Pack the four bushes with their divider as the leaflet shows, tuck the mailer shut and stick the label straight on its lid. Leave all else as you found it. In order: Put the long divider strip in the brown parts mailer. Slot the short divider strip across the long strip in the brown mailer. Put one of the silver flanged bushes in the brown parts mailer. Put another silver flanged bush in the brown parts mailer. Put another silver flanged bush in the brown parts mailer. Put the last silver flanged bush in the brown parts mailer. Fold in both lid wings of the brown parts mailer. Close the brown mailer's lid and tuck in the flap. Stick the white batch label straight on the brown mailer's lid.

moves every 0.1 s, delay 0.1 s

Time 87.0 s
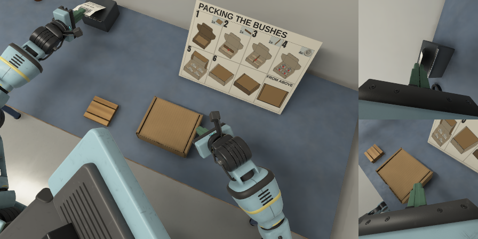C570 R518713318465577554584500554000e572702226 L410710436538534586486594469000e351693321

L522486468500512500500
L530493461500516500500
L533499458500518500500
L534500457500519500500
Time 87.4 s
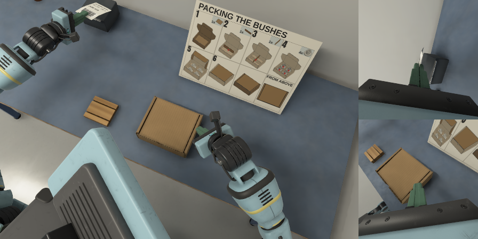C570 R518713318465577554584500554000e572703226 L421705422554534577481594472000e343693318

L534501457500519500500
L534500456500519500500e494503497
L534500456500519500500
L534500456500519500500
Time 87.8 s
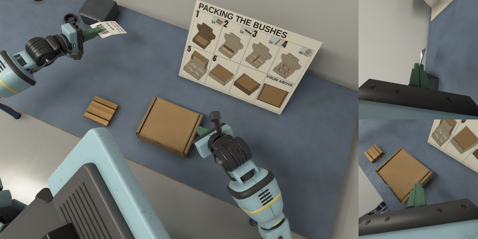C570 R519713318465577554584500554000e572703226 L436705403573534559474594478000e340695317

L533501456500519500500
L533501456500519500500
L533501455500519500500
R500500500 L533501455500518500500
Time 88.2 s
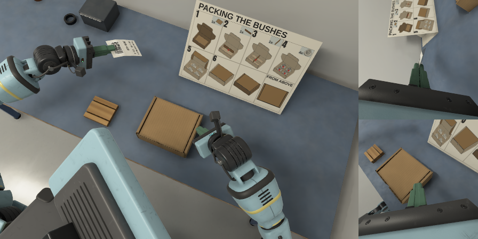C570 R518713318465577554584500554000e572703226 L450705384587534536469594486000e342699318

L532501456500518500500e512506506
L531502456500518500500e515506507
L530502456500519500500e516508507
L530503456500519500500e520508508
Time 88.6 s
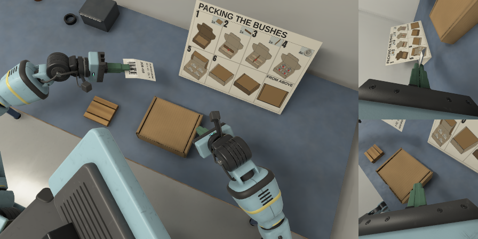C570 R518713318465577554584500554000e572703226 L464706364593534512466594495000e348702321

L530501456500518499500e522507508
L530501456500518500500
L530502456500518500500
L529502457500518500500
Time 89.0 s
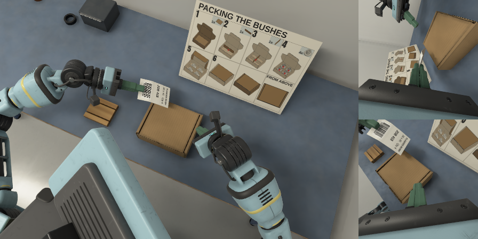C570 R518713318465577554584500554000e572703226 L478706345593534485466594505000e359705324

L524502463500515500500
L518501472500512500500
L510500484500507500500
hold
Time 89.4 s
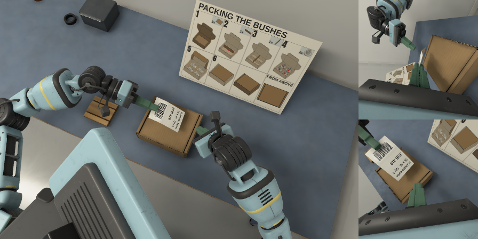C570 R519713318465577554584500554000e572703226 L488707330588534466468594512000e368707326

hold
hold
hold
hold
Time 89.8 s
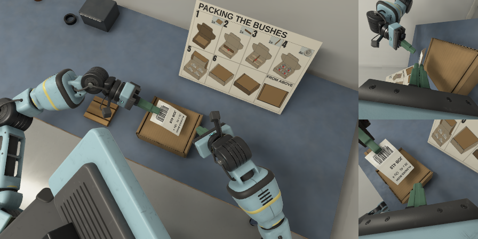C570 R518713318465577554584500554000e572703226 L488707330588534466468594512000e368707326

hold
L503511501500502500500
L506522501500503500500e506511500
L506523502e505510500
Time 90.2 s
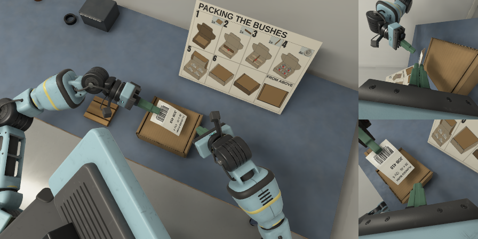C570 R518713318465577554584500554000e572703226 L489710330587534464468594513000e370710326

L502518502500501500500
L498514501
R498501501 L496511502
R491507504 L496510502
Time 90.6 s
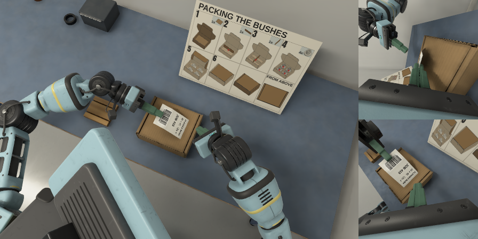C570 R518713318465577554584500554000e572703226 L489718331586534463469594513000e369713326

R483513506 L496510502
R479517508 L496510502
R478518509 L497510501
R478518509 L498510501
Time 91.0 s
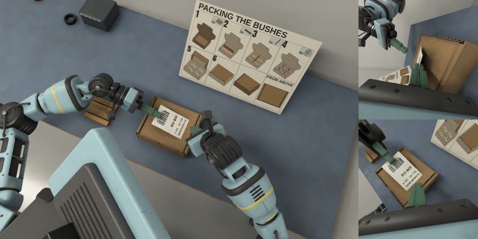C570 R511719321465577554584500554000e569705231 L487722332586534463469594513000e368716326

R480516508 L498511501
R487516505 L499507501
R494515502
R498509500
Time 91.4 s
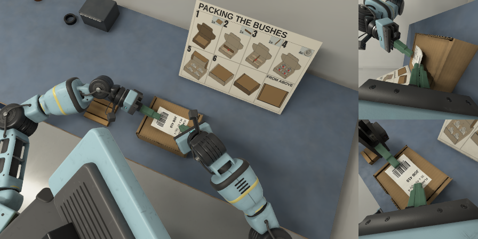C570 R504726323465577554584500554000e568708235 L487726332586534463469594513000e367718325

hold
hold
L500501500500500500514
L500501500500500500509
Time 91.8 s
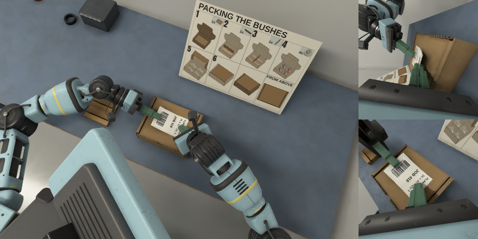C570 R504726323465576555584499554000e568708235 L487726332586534463469594513000e367718325

hold
hold
L497499501
L493499504
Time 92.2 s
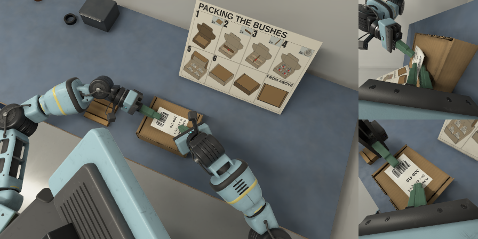C570 R504726323465576555584499554000e568709235 L486726332586534463469594514008e367718325

L487497507
L480495509
L474489511e480493497
L468482515
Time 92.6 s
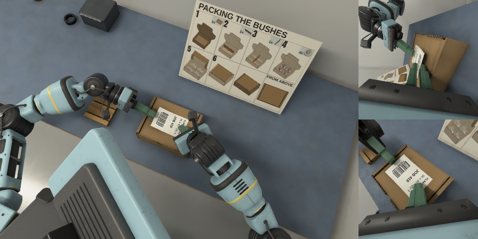C570 R504726323465576555584499554000e568709234 L479724335587534463469594513008e361717324

L466477515
L469478514
L479484510
L491493505
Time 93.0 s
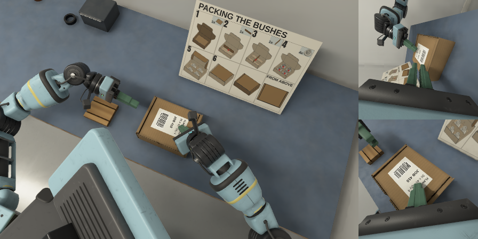C570 R504726323465576555584499554000e568708234 L466715341587534463469594513008e353713323

hold
L500500500
hold
R498501501
R495494502
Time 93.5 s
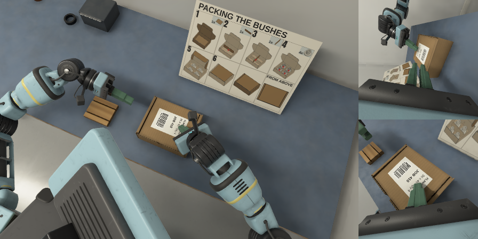C570 R504726323465576555584499554000e567708235 L464714341586534463469594513008e353713322

R487490505
R479493508
R479502509
R487509506e494499509
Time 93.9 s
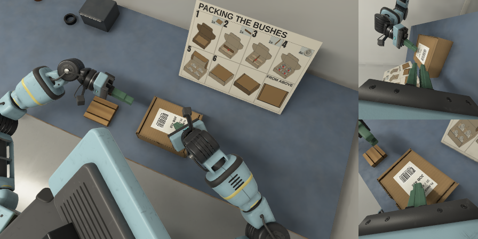C570 R497724326465577554584500554000e564707241 L464714341586534463469594513008e353713322

R494510503
hold
R497499501
R493493502
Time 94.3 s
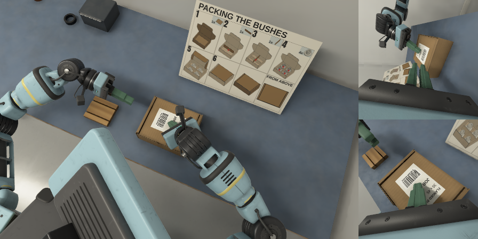C570 R495726327465577554584500554000e563707242 L465714341586534463469594513008e353713322

R486491506
R479495509
R479502509
R487509506
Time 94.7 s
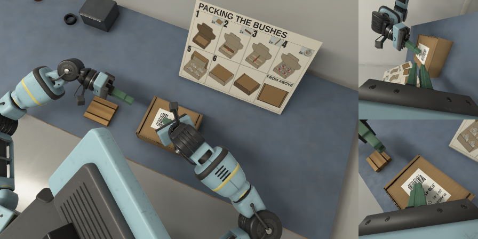C570 R488724330465577554584500554000e558705248 L464714341586534463469594513008e353713322

R495510502
R499505500
hold
hold
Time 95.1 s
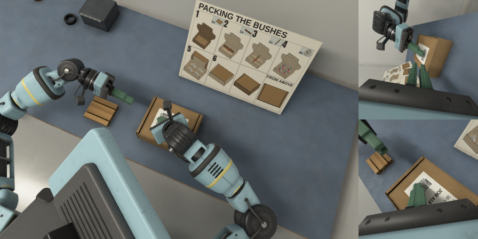C570 R485726331465576554584500554000e558706249 L464714341586534463469594513008e353713322

R502491498
R505480495500500499540 L499499501500500500540
R514474489500500500540 L492491503500500500540
R522475481500500500540 L485484506500500500540
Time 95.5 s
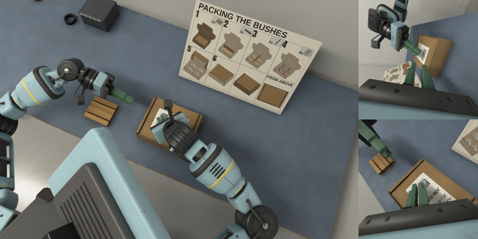C570 R488719328466577554584500554019e559703247 L463712342586534463469594513029e352713322

R527473476500500500540 L483480508500500500531
R530472474500500500526 L483481507e494489499
R531472473 L489489504e495491499
R530473474
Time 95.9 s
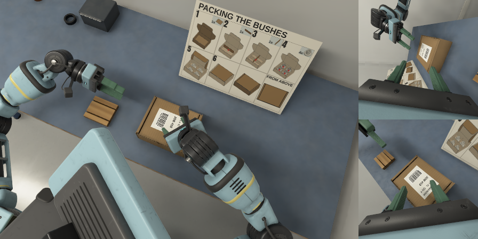C570 R501707317466576555584499554060e567699236 L456705345586534463469594513060e349709321

R526477478e511490476
R520482483
R510490490
R503497497
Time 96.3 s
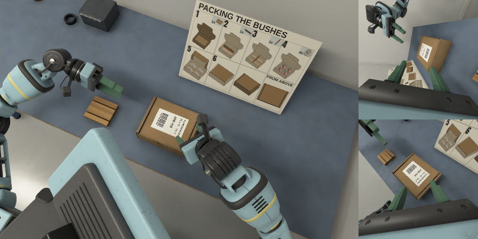C570 R510700310466577554584499554060e570696227 L456705345586534463469594513060e349708321

hold
hold
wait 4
L501500501
hold
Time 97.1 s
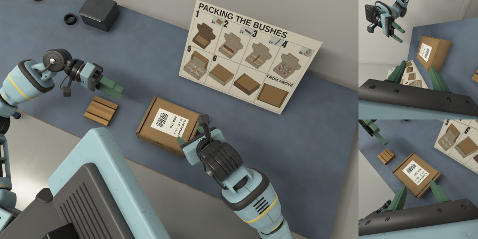C570 R510699310466577554584499554060e570696228 L457705345586534463469594513060e349709321

hold
hold
hold
hold
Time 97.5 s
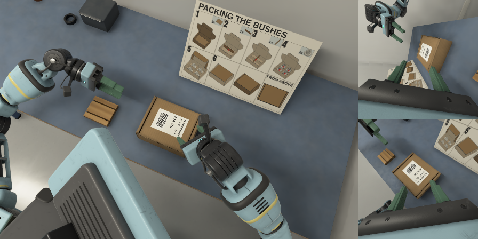C570 R510699310466577554584499554060e570696228 L457705345586534463469594513060e350708322

hold
hold
hold
hold
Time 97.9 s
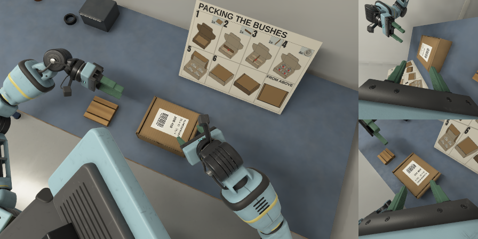C570 R510700310466577554584499554060e570696228 L457705345586534463469594513060e350708322

done
